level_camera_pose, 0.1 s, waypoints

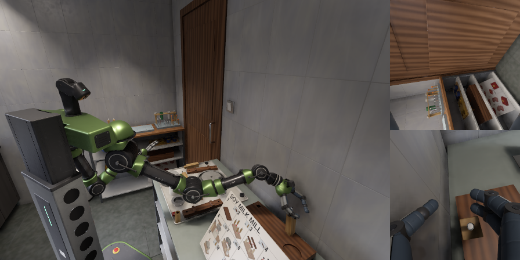R 461 635 624, 36 56 -75, -92 11 -37, 46, tips 0 -33 145, 12 30 147, -12 30 147. L -334 712 1323, 68 33 66, -26 94 -20, 126, tips 0 103 127, 12 -102 129, -12 -102 129. Base. Camera 805, 0 36 93, 100 1 0
R615659406536556425408511463046t500500500i500500500m500500500 L417678581568533566474594480126t500500500i500500500m500500500 B500500500

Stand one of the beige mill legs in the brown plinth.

R613661409535547419408504462048t500499500i500501500m500501500
